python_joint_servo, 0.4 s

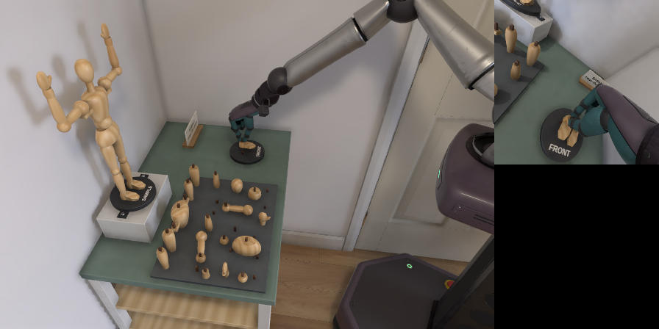R joints 22 68 37 76 -63 15 22, 710 56 84, 1 0 -100, 94 34 1, 0, tips 15 36 125, 16 53 126, 6 44 67, -9 41 59, -21 41 54. Torso joints 680. Camera 218 763 745, 41 -62 -67, -84 -55 -1
arm.servo_j([0.384, 1.180, 0.654, 1.328, -1.103, 0.261, 0.390])
arm.gripper.move(0.000)
arm.move_thumb(0.015, 0.036, 0.125)
arm.move_index(0.016, 0.053, 0.126)
arm.move_middle(0.006, 0.044, 0.067)
arm.move_ring(-0.009, 0.041, 0.059)
arm.move_little(-0.021, 0.041, 0.054)
torso.move(0.680)

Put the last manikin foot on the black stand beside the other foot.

arm.servo_j([0.382, 1.184, 0.642, 1.328, -1.112, 0.240, 0.390])
arm.move_thumb(0.017, 0.044, 0.123)
arm.move_index(0.016, 0.051, 0.125)
arm.move_ring(-0.010, 0.041, 0.059)
